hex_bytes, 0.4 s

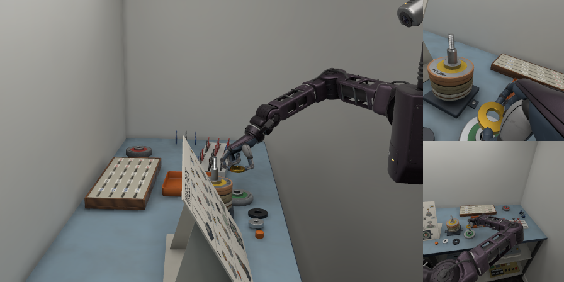R 86 498 1493, 1 88 -47, -100 0 -1, 24, tips 13 14 91, 13 64 92, 5 38 53, -8 36 47, -18 35 43. Base. Camera 1492, 0 26 96, 100 -2 0

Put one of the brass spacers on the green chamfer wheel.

7577FD92C800800800E24800800800800800800800800800800800800800800800800800800
